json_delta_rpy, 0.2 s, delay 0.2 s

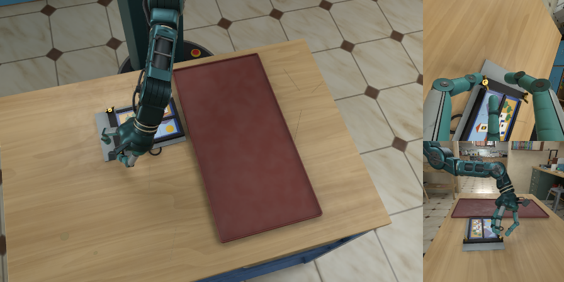R 429 -424 53, -42 -38 -82, -89 37 29, 44, tips 0 -30 153, 26 15 153, -26 15 152. Base. Camera 907 -517 1028, -32 29 -90, 58 81 5

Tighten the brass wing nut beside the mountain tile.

{"arm": {"position": {"x": -0.5, "y": 42.9, "z": -0.5}, "rotation": {"roll": 0.6, "pitch": -0.4, "yaw": 6.5}}}
